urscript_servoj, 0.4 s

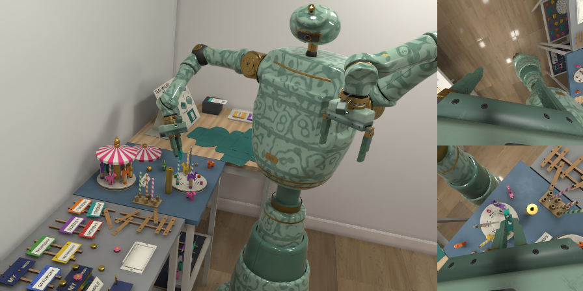R joints 15 87 -49 110 120 -58 111, 286 -380 166, -1 44 -90, 100 3 0, 13. L joints 9 140 0 125 161 -83 47, 300 350 502, 0 0 -100, 0 -100 0, 110. Torso joints 467. Base. Camera 1250 880 948, -62 -66 -42, -76 65 11
servoj([0.2579, 1.5244, -0.8501, 1.9183, 2.0954, -1.0174, 1.9446]) # right
rq_move(224) # right
servoj([0.1580, 2.4447, 0.0039, 2.1837, 2.8126, -1.4492, 0.8246]) # left
rq_move(0) # left
set_torso([0.467])
set_base([0.000, 0.000, 0.0000])

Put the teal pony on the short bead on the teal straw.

servoj([0.2456, 1.4803, -0.8619, 1.8854, 2.0586, -1.0024, 1.9355]) # right
rq_move(235) # right
